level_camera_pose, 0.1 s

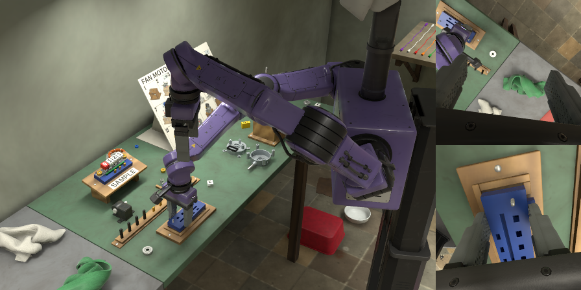R -125 1052 1189, -4 100 6, -82 -6 57, 48. L -78 677 1024, 0 100 0, -15 0 -99, 94. Base. Camera 1916, -1 55 83, 100 1 0
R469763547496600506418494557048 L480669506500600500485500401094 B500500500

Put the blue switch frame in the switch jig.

R469764547496600506418493557037 L481669506
